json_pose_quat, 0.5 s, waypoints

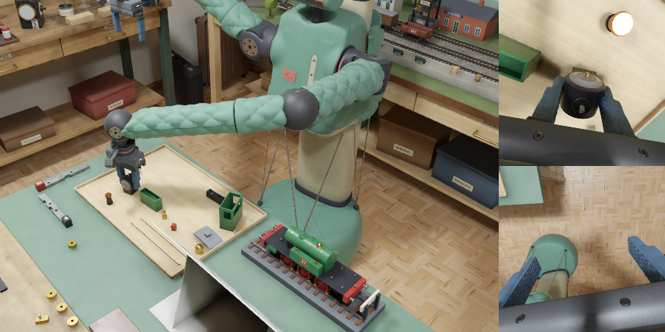R 558 -450 330, 0 0 -100, 0 -100 0, 110. L 896 -132 39, 0 0 -100, 15 -99 0, 43. Base. Camera 1679 924 1047, -64 -49 -60, -61 79 1
{"right": {"position": [0.558, -0.450, 0.330], "rotation": [0.001, -1.000, 0.000, 0.001], "gripper": 0.110}, "left": {"position": [0.896, -0.132, 0.039], "rotation": [0.000, -0.997, -0.075, 0.001], "gripper": 0.043}, "base": [0.000, 0.000, 0.000]}

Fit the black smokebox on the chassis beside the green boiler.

{"right": {"rotation": [0.000, -1.000, 0.000, 0.001]}, "left": {"position": [0.891, -0.084, 0.109], "rotation": [0.001, -1.000, 0.007, -0.001], "gripper": 0.034}}
